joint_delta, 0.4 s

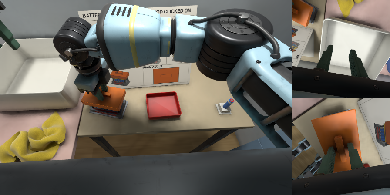R joints 117 -10 -95 72 -88 85 7, 458 136 907, 1 0 -100, 97 -26 1, 29. L joints 134 57 -89 96 -78 105 -139, 502 344 1079, 0 0 -100, 0 100 0, 36. Torso joints 409. Base. Head -3 58. Camera 182 -3 1301, 53 -3 -84, -5 -100 0

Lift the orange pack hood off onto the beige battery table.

R502500502500501501500479 L500500500501500500501500 B500500500 E500500
